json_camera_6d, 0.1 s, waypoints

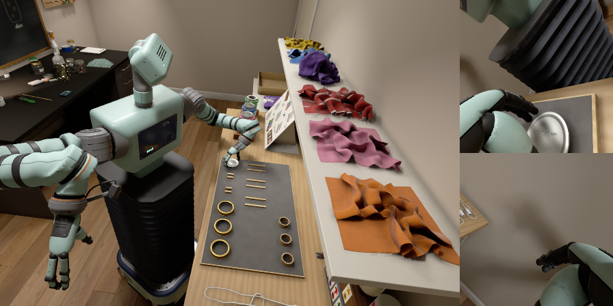R -321 227 541, -7 79 61, -9 60 -79, 81, tips 13 -10 103, 18 89 104, 3 90 105. L 12 44 1301, -9 80 60, 76 -33 56, 77, tips 12 5 105, 18 -84 105, 3 -83 106. Base. Camera 852, 7 -79 -61
{"right": {"position": [-0.321, 0.227, 0.541], "rotation": [0.993, 0.116, -0.030, -0.095, 0.600, -0.795], "gripper": 0.081, "thumb": [0.013, -0.010, 0.103], "index": [0.018, 0.089, 0.104], "middle": [0.003, 0.090, 0.105]}, "left": {"position": [0.012, 0.044, 1.301], "rotation": [-0.639, -0.505, 0.580, 0.764, -0.328, 0.556], "gripper": 0.077, "thumb": [0.012, 0.005, 0.105], "index": [0.018, -0.084, 0.105], "middle": [0.003, -0.083, 0.106]}, "base": [0.000, 0.000, 0.000]}

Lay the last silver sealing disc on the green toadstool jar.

{"right": {"position": [-0.321, 0.227, 0.540], "rotation": [0.994, 0.109, -0.023, -0.084, 0.602, -0.794], "gripper": 0.081, "thumb": [0.013, -0.010, 0.103], "index": [0.018, 0.089, 0.104], "middle": [0.003, 0.090, 0.105]}, "left": {"position": [0.012, 0.046, 1.303], "rotation": [-0.640, -0.505, 0.580, 0.763, -0.330, 0.555], "gripper": 0.076, "thumb": [0.012, 0.005, 0.105], "index": [0.018, -0.084, 0.105], "middle": [0.003, -0.084, 0.105]}, "base": [0.000, 0.000, 0.000]}
